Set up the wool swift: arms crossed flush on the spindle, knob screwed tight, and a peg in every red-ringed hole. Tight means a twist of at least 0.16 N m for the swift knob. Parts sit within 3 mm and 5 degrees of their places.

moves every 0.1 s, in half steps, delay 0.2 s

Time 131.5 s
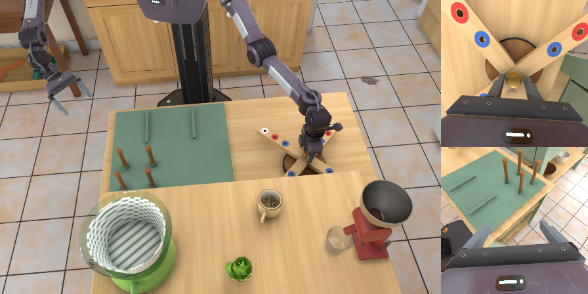C555 R355772493555571455442494419110e316698597 L575797446500600500521500402044e533738526

L500496503500396500500
L500498503502398499500
L498498501502398499500e489482480
L498498501500396500500
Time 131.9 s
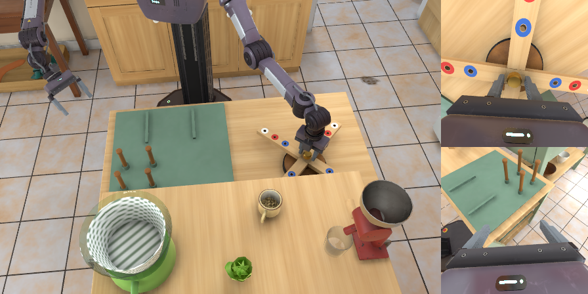C555 R355772493555571455442494419110e316698597 L575797446500600500585500448044e530740525

L498498504500396500500
L501498504500396500500
L500498503500396500500
L500498503502396499500
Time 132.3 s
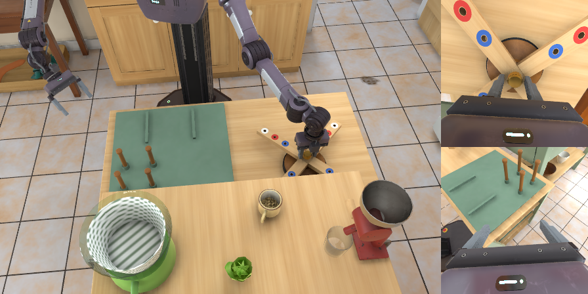C555 R355772493555571455442494419110e316698597 L575797446500600500597500525044e528737522

L500498503502398499500
L500496503499398498500
L500496503499396498500
L498498504500396500500
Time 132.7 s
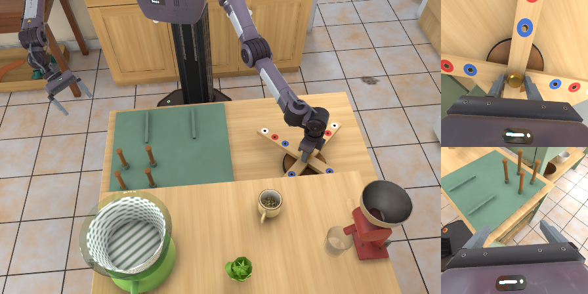C555 R355772493555571455442494419110e316698597 L575798446500600500549500587044e527730517

L501498504500396500500
L500498503500398500500e505474491
L498496504500396500500e502486496
L498498504500396500500e502496499
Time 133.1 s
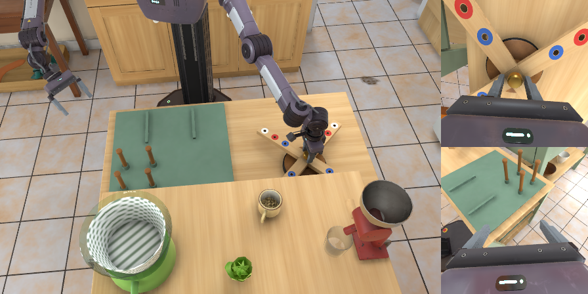C555 R355772493555571455442494419110e316698597 L575797446500600500472500596044e527722513

L500498503500396500500e500500500
L500498503500396500500e500498500
L500496503499396498500e499496498
L498498504499396498500e499498498
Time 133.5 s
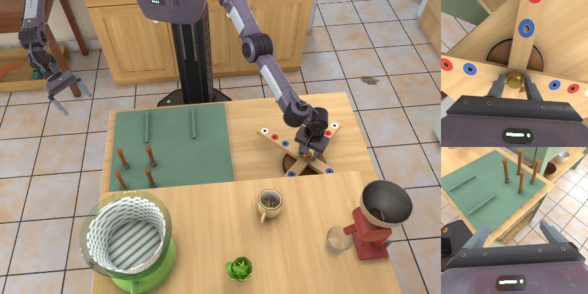C555 R355772493555571455442494419110e316698597 L575797446500600501412500547044e528721513

L498498504500396500500e500500500
L498496504500394500500e500500500
L499496506500400500500e499498498
L498498504500424500500e500500500
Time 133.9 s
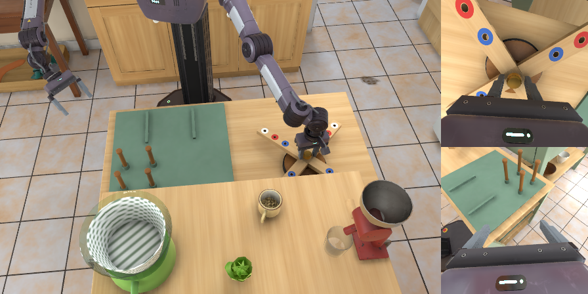C555 R355772493555571455442494419110e316698597 L575797446500600500405500469044e528721513

L500498503500452500500
L500498503499478498500
hold
L498498504500500500500
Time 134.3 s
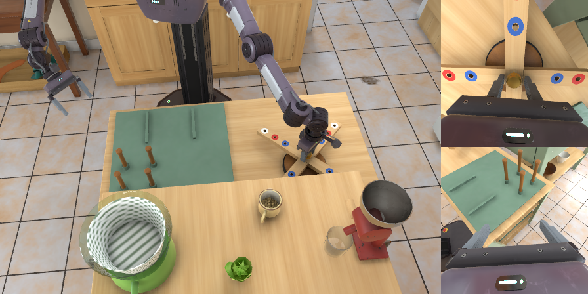C555 R355772493555571455442494419110e316698597 L575797446500600500431500427044e528721513

L498498504500500500460
L499498506500500500460
L498498504500500500460
hold
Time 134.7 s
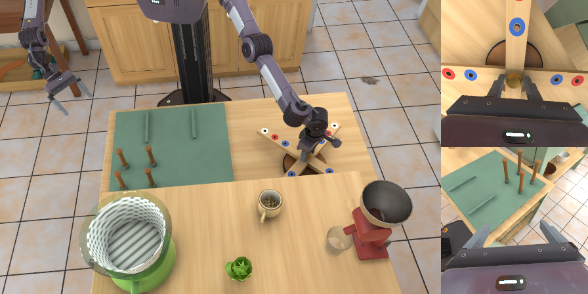C555 R355772493555571455442494419110e316698597 L575797446500600500432500426044e527721513

hold
L497498502498502501470
hold
L497498502500500500500
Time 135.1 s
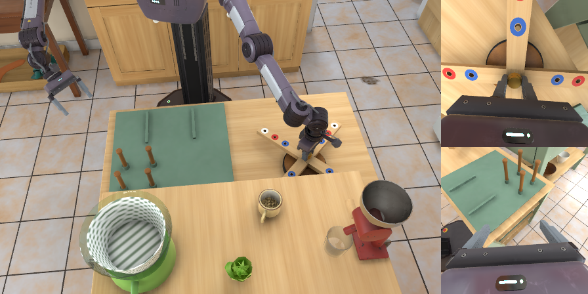C555 R355772493555571455442494419110e316698597 L575797446500600500432501426030e528721513

hold
hold
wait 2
L497498502500516500500
L497498502500536500500
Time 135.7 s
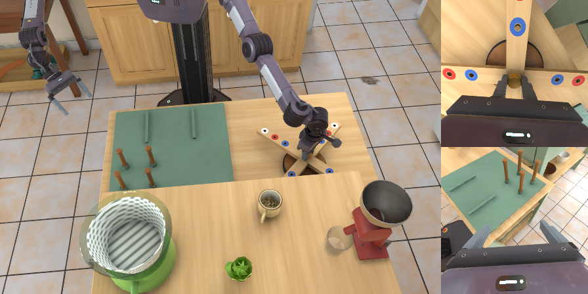C555 R355772493555571455442494419110e316698597 L575797446500600500432501427030e528721513

L497498502500566500500
L497498502500592500500
L497498502500604500500e497534515
L498498504500606500500
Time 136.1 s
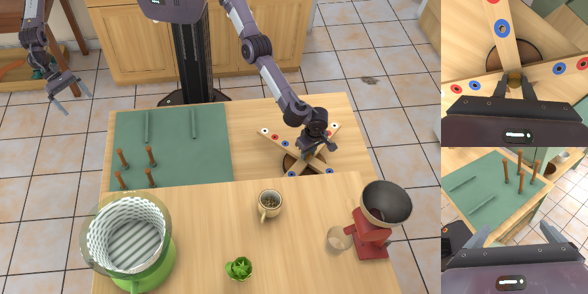C555 R355772493555571455442494419110e316698597 L575798446500600500410500456030e527723514

L500498503501606502500
L500498503501604502500
L500498503500604500500
L500498503500604500500
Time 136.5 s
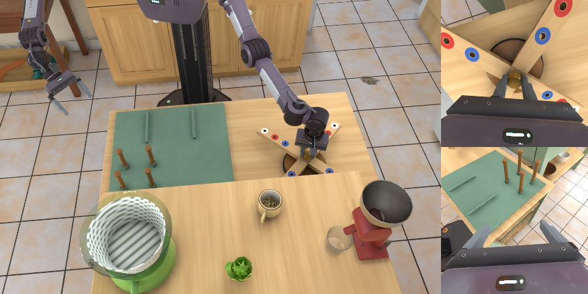C555 R355772493555571455442494419110e316698597 L575798446500600500406500535030e527731518

L500496503501604502500
L500496503501604502500
L501496502500604500500
L501496502500604500500
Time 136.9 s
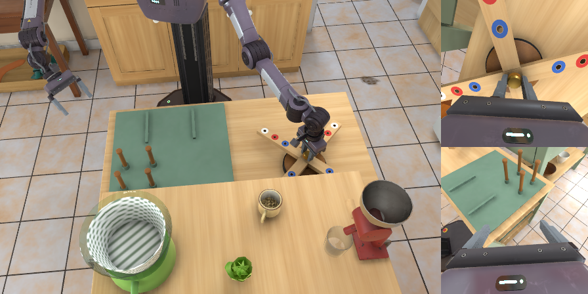C555 R355772493555571455442494419110e316698597 L575798447500600500469500595029e528738523

L501496502500602500500
L501496502500602500500
L501496502500604500500
L500496500500604500500
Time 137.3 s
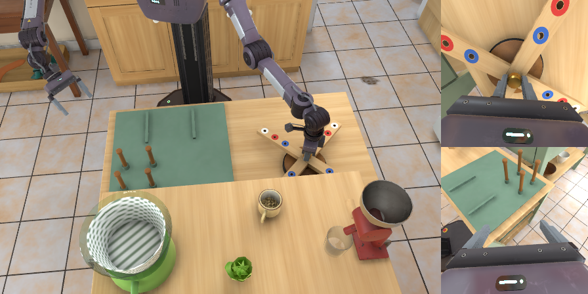C555 R355772493555571455442494419110e316698597 L575798447500600500538500593029e529740525

L500496500500604500500e523476494
L500496500500604500500
L500496500500604500500
L500496500500604500500
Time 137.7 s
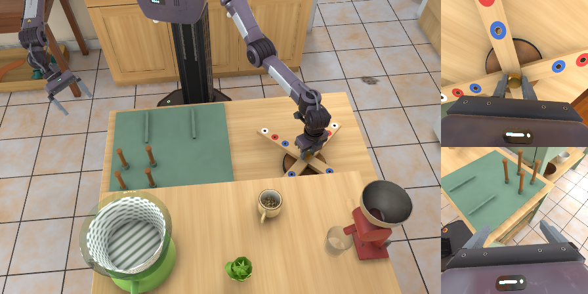C555 R355771493555571455442494419110e316698597 L575798447500600500593500537029e533738526

L500496500500604500500
L499496498500604500500
L499496498500604500500
L497496500500602500500
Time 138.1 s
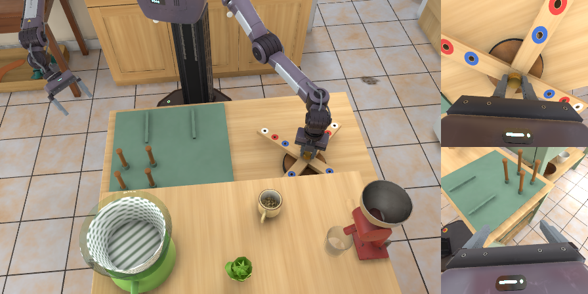C555 R355772493555571455442494419110e316698597 L575798447500600500591500459029e538732525

L497496500500604503500
L497496500500604503500
L497496500500604500500
L497496500500604500500
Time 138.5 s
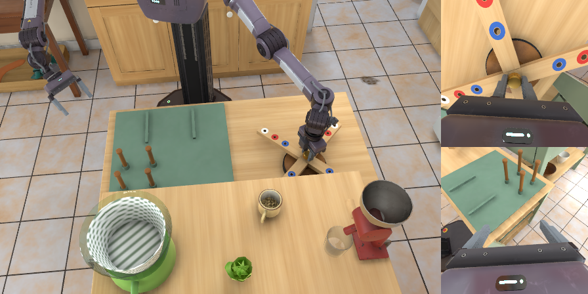C555 R355772493555571455442494419110e316698597 L575798447500600500534500406029e541725523

L497496502501604502500
L497496502501604502500e498496497
L497496502500604500500
L497496502500604500500e498500497
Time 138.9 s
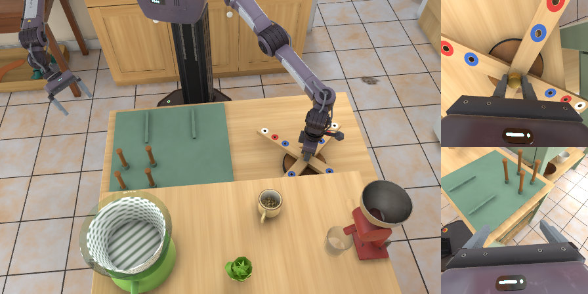C555 R355772493555571455442494419110e316698597 L575798446500600500456500410029e542720521

L497496502500602500500
L497496502500598500500e499492496
L497494502500576500500
L498494504500548500514
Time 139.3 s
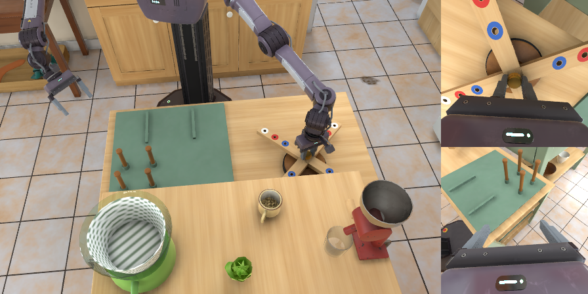C555 R355772493555571455442494419110e316698597 L575798446500600500405500468029e542720521

L498494504500522500500
L500494503500506500500
hold
hold
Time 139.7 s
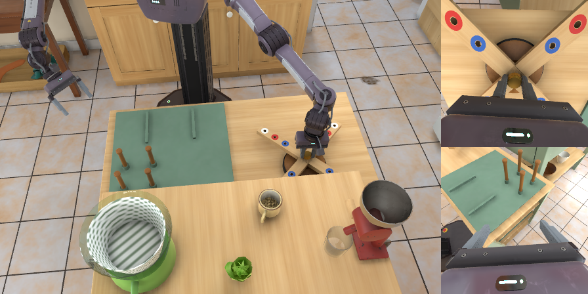C555 R355772493555571455442494419110e316698597 L575798446500600500400500499032e542719520

hold
L498498504500498500500
L498498504500484500500
L498498504500466500500
L498498504500436500500
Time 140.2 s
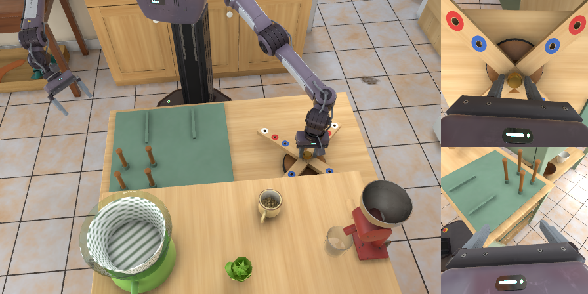C555 R355772493555571455442494419110e316698597 L575797446500600500400500497043e542718520

L498498504500410500500e497516505
L498498504500398500500
L498498504499396498500
L498498504499396498500
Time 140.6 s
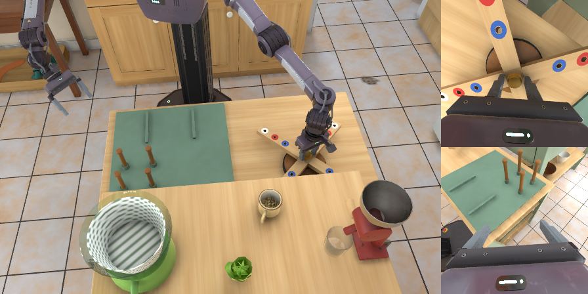C555 R355772493555571455442494419110e316698597 L575797446500600500416500445043e542720521

L498498504500396500500
L497498502500396500500e487528506
L497498502500394500500
L498498504500396500500
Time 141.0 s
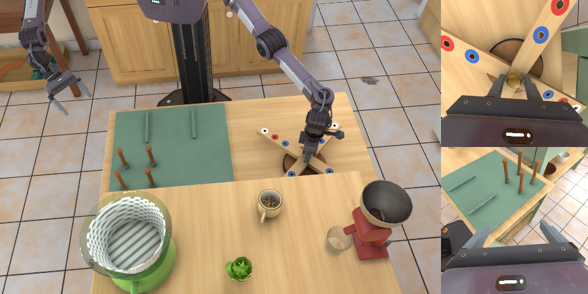C555 R355772493555571455442494419110e316698597 L575797446500600500481500402043e541725523

L498496504500396500500
L498498504500396500500
L500498503500396497500
L500498503500396497500
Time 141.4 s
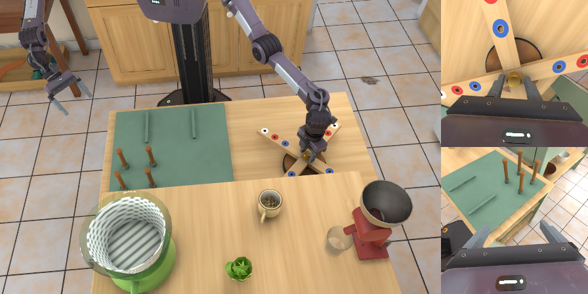C555 R355772493555571455442494419110e316698597 L575797446499600500558500419043e538732524

L497496502500398500500
L498498504500398500500
L500498503499396498500
L500498503499396498500
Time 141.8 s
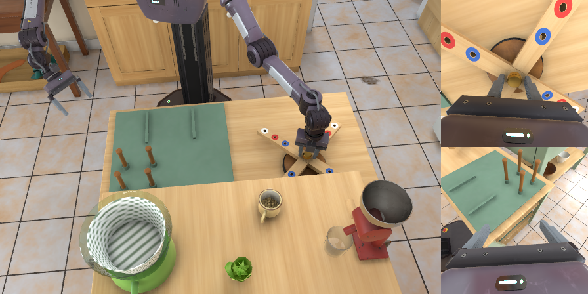C555 R355772493555571455442494419110e316698597 L575797446500600500599500485043e533737526

L498498501500398500500
L500498503500398500500
L500498503500396500500
L500498503500396500500
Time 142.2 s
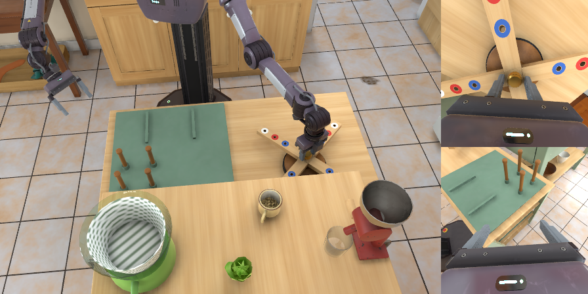C555 R355772493555571455442494419110e316698597 L575797446500600500580500561043e530739525

L500498503500396500500
L500498503502396499500
L500496500502396499500
L501496502499398498500
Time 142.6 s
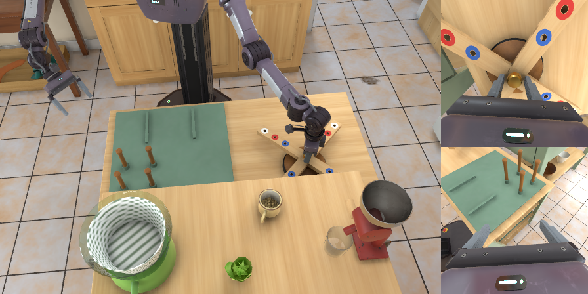C555 R355772493555571455442494419110e316698597 L575798447500600500511500599043e528738523

L500498503499398498500
L498500504500396500500
L499498506500396500500
L498496504500396500500
